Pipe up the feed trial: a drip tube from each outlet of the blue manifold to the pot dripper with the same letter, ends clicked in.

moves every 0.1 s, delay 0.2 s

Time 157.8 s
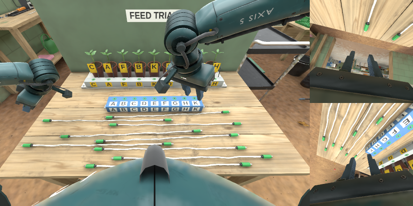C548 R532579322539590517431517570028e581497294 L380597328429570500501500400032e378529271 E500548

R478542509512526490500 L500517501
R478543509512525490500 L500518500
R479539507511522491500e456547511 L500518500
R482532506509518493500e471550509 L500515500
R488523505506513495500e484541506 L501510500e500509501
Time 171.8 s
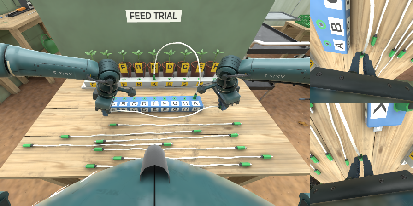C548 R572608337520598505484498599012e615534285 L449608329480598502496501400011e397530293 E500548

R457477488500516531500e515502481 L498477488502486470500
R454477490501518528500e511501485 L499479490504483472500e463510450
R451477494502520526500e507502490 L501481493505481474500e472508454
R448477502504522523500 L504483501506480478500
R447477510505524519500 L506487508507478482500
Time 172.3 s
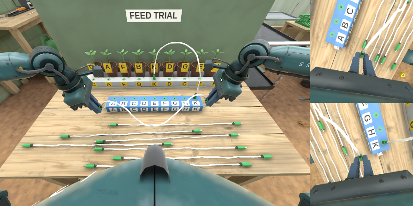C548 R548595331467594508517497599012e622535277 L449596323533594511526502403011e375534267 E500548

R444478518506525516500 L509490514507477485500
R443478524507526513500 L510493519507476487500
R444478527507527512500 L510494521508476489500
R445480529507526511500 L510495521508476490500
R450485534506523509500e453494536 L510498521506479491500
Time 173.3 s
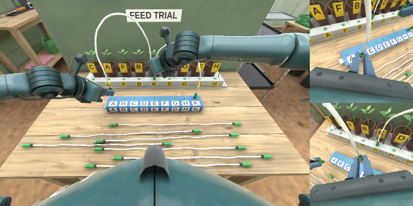C548 R494580363460571558583501556012e586534305 L459592342538571560585500447011e376539269 E500548

R480529540 L508516516
R483533535501502499500 L508516515500499500500
R487531529 L507515513
R489527523 L505512510
R493521517 L503509507
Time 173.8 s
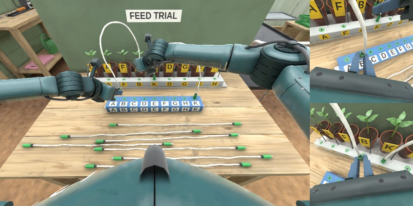C548 R483593381463571561586501551012e569541310 L463600350535571561587500451011e381542277 E500548

R496514511 L503506504
R499507505
R501502502500500500500
L500500500
hold
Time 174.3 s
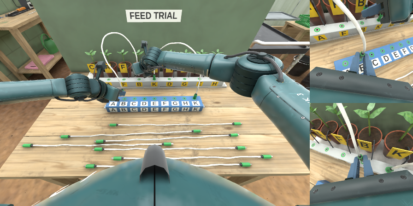C548 R480600388464570561586500551012e559548310 L465604353535571562587500451011e383544281 E500548

hold
R500500500
hold
hold
R500502500 L500501500
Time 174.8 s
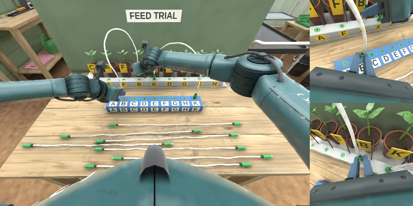C548 R480601388464571561586500551012e559548310 L465604353535571562587500451011e383544281 E500548

R499504500 L500503500
R499507500 L500507500
R499509500 L500509500
R499510500 L500509500
R499509500 L499509500
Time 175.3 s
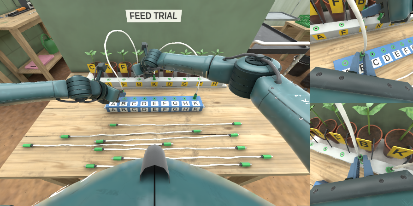C548 R480603388464571561586500551012e559549310 L465606353535571562587500451011e384546281 E500548

R499510500 L499511499499500501500
R500511500499500499500 L499513498498500502500e503500504
R500513500498500499500 L498516498496500502500
R501517500497500498500 L497521497495500502500
R501522499496500498500 L497524496494499502500
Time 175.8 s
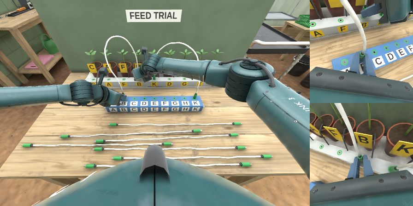C548 R479607389464571561586500551012e557552310 L464610354535571561587500450011e384547283 E500548

R501528499495500497500 L497527495493499503500
R502530499494501497500 L497525495
R502531498494501496500
R502533498
R502533498493500496500
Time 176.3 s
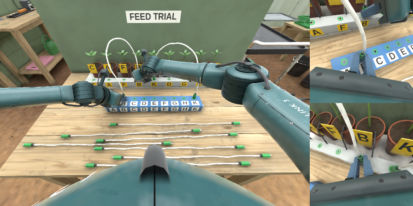C547 R479609390464571561586500551012e555554311 L464612355534571561587501451011e385548284 E500548

R502530498493500497500e492506499 L497522496494500502500
R501525499494500497500 L497518496495500501500
R501517499496501498500 L498512498497500500500
R501508500498501499500 L499505499498500500500
R500502500500500500500 L499500500500500499500
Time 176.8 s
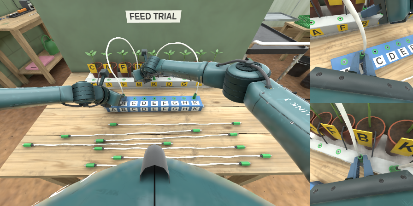C548 R479609389464571561586500551012e556552311 L464611354535571561587500451011e384548283 E500548

R500497501501500500500 L500496501501500499500
R500496501 L500495501
L500494501
hold
hold
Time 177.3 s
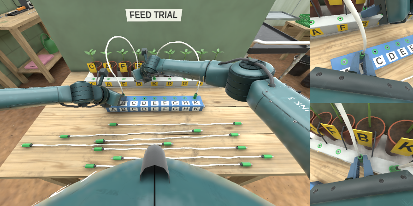C548 R480608388464571561586500551012e557551309 L465611353535571561587500451011e384548281 E500548

R500496501501500501514 L500494501502499499514
hold
hold
R500501499
R501502498 L499502499
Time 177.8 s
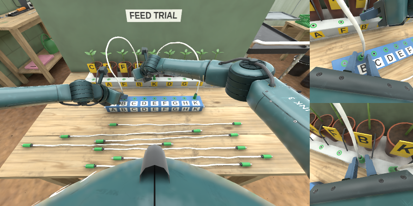C548 R479607388463570561586500551025e557551310 L465609354535570562587500451025e384548281 E500548

R503501495 L499498496
R506500490 L497492493
R511498481 L495485491
R516496472 L493479489500501501500e490485489
R520493461499499498500 L492474485499501502500e489481487
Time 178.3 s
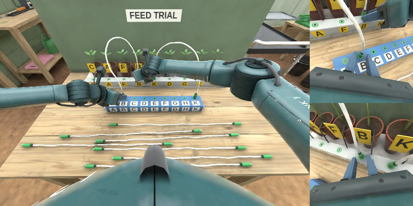C548 R482607383463570561586500551026e563550310 L463606351535570562587500451025e382546279 E500548

R522488453498498497500 L490473482498502504500
R520482448497497495500 L488475480496504506500
R518480447495495491500e525474495 L486480478493505510500
R518481450492493486500 L483488477491507514500
R521485454490490482500 L479497476489510518500
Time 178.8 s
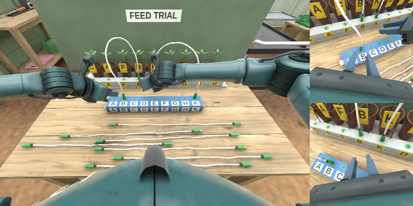C548 R493600359466575557583496555026e582542307 L457592341531577556584505446025e377537271 E500548

R526492459487488479500 L474504476487512521500
R531499464485486476500 L470508476485513523500
R535505468484485473500 L467512477484513525500e505489506
R539508471484484471500 L466515478484514526500e508488510
R540511472483484471500 L465517479484514527500e509492513
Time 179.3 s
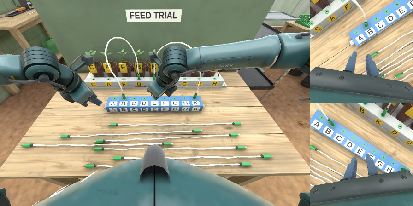C548 R508596338491594533564480574026e585528305 L443594328507595530565519426025e377531270 E500548

R540514473483484471500 L465519479484514527500
R539517475483483471500 L465521479484514527500
R539521476483484471500 L466523480483515527500
R538524478483485472500 L467524481483515527500
R536523480485485474500 L469524482484514526500
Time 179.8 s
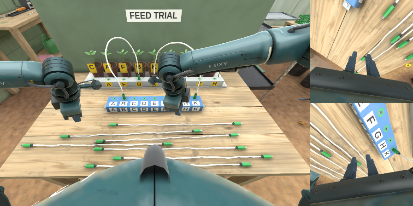C548 R530604324537593508526482595026e579527306 L424604316464593505531517407025e382529278 E500548

R531520483487487477500e480510506 L473521485487512522500e517505520
R524516487490490481500 L479516488490509518500
R516511491493493487500 L485511492493506512500
R510507495495496493500 L491507495495504507500
R505503498498498497500 L496503497498502504500
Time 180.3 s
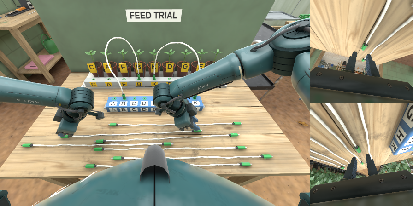C548 R544613316567574501502497600026e571531309 L411614309433574496508503400025e389532286 E500548

hold
hold
R500504500500499500500 L500504500
R500508500500497500500 L500508500500501499500
R500513500500496500500 L500512500
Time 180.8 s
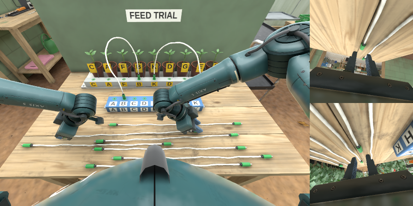C548 R546615315571571501498500600026e569533309 L410615308429571496506500400025e390533288 E500548

R500515500500496500500 L499514500500501500500
R500512500 L499512501
R500508500500499500474 L500508501500501500475
R500504500
L500501499500500500500
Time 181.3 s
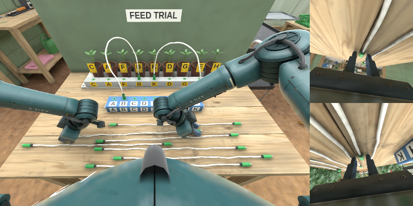C548 R546621315571571505493500600022e567537310 L409621308429571497504500400022e392536290 E500548

hold
R500501501500500501500
R499498502500501504500 L501497501500500496500
R498493502500501509500 L504493502500500492500
R497486503500501515500 L508487503501499485500e479497477
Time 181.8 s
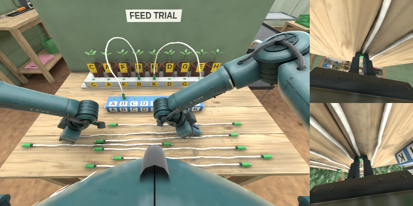C548 R546621315569572504493500600012e569537310 L410621308431572497504500400011e391536289 E500548

R496481505500502521500 L512481505501499479500e470497466
R495477508500504527500 L516477507502498473500
R496475510500506530500 L521475510503497470500
R497476511501509531500 L524475511503495469500
R496477512503512531500 L526477512503493470500
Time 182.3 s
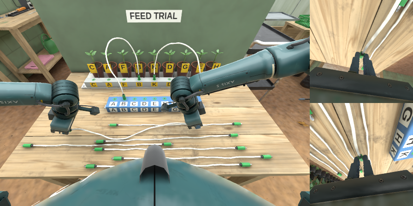C548 R544613318539592502498499600012e586530305 L416613311461592498507500400011e380534276 E500548

R495478512505515529500 L528479512505491471500
R495479511506518526500 L530479511506490473500
R494480510507521524500 L531480510506489475500
R493481511507523523500 L532482511506487477500
R491481513508524520500e517503479 L535484512506486479500
